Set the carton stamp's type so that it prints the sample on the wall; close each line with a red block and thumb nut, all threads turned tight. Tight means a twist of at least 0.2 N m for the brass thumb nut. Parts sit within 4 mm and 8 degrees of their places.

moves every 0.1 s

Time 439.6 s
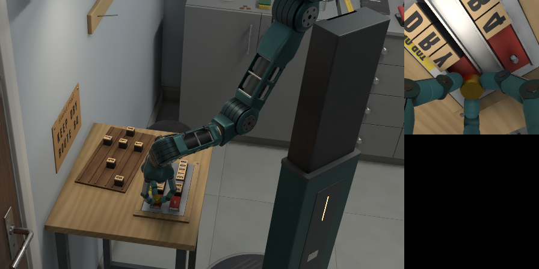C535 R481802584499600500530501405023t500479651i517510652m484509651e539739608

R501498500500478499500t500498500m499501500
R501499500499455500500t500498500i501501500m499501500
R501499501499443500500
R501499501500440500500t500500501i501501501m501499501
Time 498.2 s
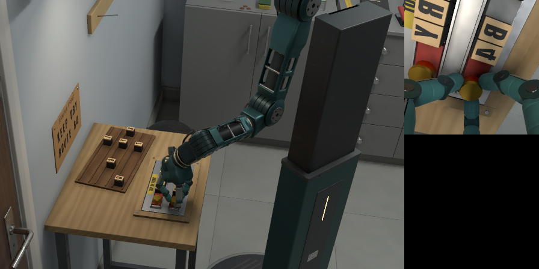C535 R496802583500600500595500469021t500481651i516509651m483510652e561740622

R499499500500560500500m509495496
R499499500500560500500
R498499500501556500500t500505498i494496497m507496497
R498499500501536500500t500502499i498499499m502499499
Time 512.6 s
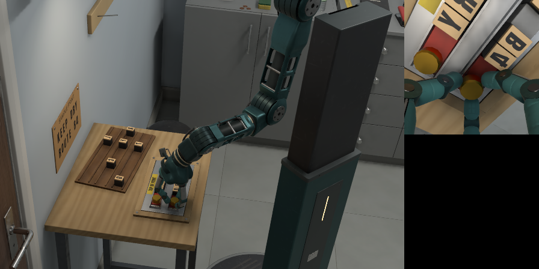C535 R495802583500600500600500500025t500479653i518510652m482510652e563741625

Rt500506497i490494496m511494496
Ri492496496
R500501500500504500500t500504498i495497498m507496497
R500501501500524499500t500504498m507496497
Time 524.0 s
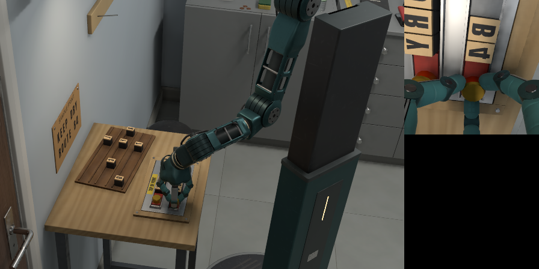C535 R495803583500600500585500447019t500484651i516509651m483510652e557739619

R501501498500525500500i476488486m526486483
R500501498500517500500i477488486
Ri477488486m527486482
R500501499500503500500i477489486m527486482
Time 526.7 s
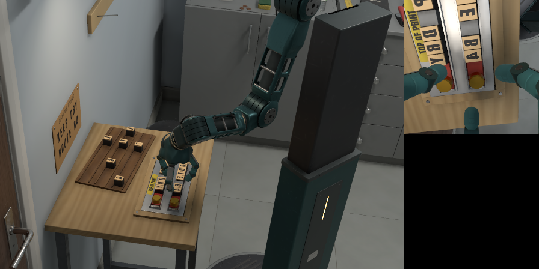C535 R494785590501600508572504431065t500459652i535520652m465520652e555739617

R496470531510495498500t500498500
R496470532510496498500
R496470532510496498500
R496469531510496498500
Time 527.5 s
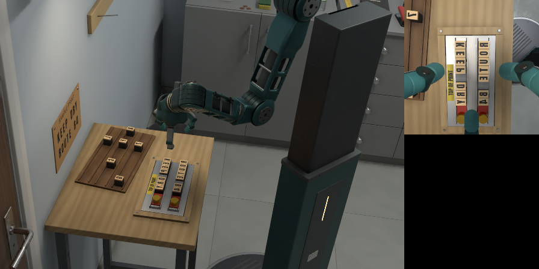C535 R492762615504594533580516442070t500457652i537522652m463522652e552738620

R500498503501500500500
R500500500501500500500
R500500500
hold
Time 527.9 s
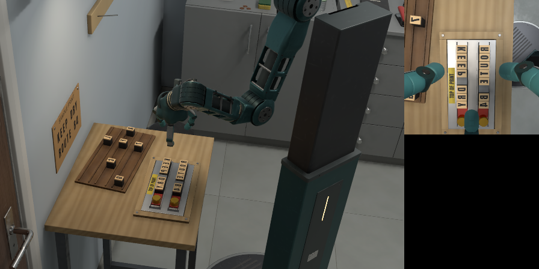C535 R492761616504594534580517443070t500457652i537522652m463522652e552738620

hold
hold
hold
hold
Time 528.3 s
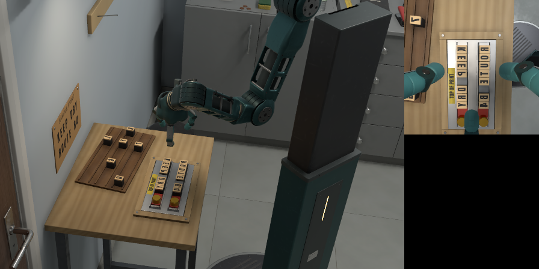C535 R492761616504594534580517443070t500457652i537522652m463522652e553738620

hold
hold
hold
hold
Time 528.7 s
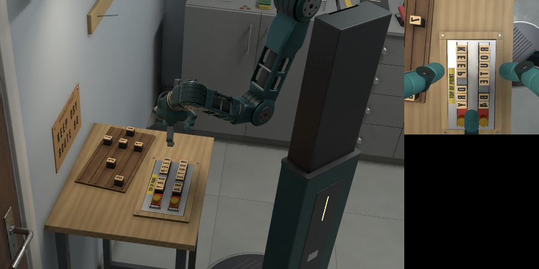C535 R492761616504594534580517443070t500457652i537522652m463522652e553738620

done
